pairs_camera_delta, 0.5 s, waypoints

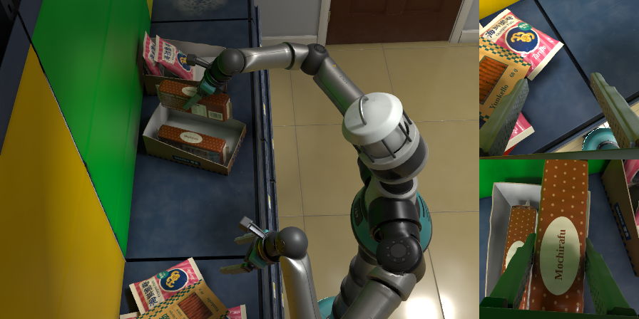R -142 -177 1698, -52 34 79, 32 -77 54, 49. L -18 234 1420, -56 25 79, 40 -75 52, 75. Camera 2643, -3 -58 -81

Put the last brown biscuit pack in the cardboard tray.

R: position x=+9 y=+40 z=+51 grip=-4 | L: position x=+0 y=+0 z=+0
